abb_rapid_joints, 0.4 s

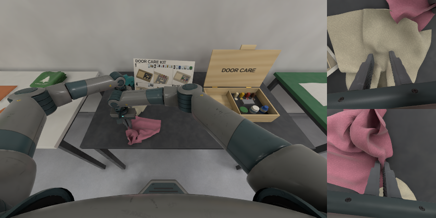R joints 70 -14 -98 70 -107 80 -93, 508 223 14, 0 0 -100, 0 100 0, 8. L joints 70 38 -89 84 -105 77 -68, 656 257 14, 0 0 -100, -91 42 0, 36. Torso joints 764. Base. Head 0 52. Camera 129 1 682, 61 0 -79, 0 -100 0
T_ROB_R: MoveAbsJ [70.4,-13.5,-98.1,70.4,-107.4,80.4,-93.1], vmax, fine, tool0;
T_ROB_R: g_MoveTo 7.5;
T_ROB_L: MoveAbsJ [70.1,37.7,-89.0,83.5,-104.9,76.9,-67.7], vmax, fine, tool0;
T_ROB_L: g_MoveTo 36.0;
Set_torso [763.9];
Set_base [0.0,0.0,0.0];
Set_head [0.0,51.9];

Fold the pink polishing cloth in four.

T_ROB_R: MoveAbsJ [70.1,-13.7,-98.3,69.7,-107.3,80.2,-93.6], vmax, fine, tool0;
T_ROB_R: g_MoveTo 6.0;
T_ROB_L: MoveAbsJ [69.2,37.3,-89.3,82.2,-105.3,76.0,-68.4], vmax, fine, tool0;
